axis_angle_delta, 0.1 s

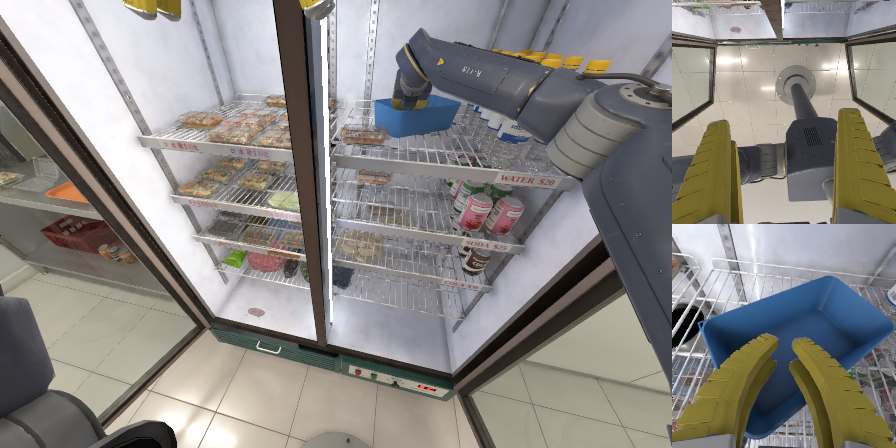R 910 -68 301, 84 -5 -54, -6 -100 0, 15. L 337 141 483, 0 0 -100, 4 -100 0, 110. Camera 103 15 475, 75 13 -65, 18 -98 0

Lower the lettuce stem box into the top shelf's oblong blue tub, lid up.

right position: -1.4 -1.8 0.0; rotation: -0.03 0.05 -1.00 3.2; gripper: 1.4
left position: 0.0 0.0 0.0
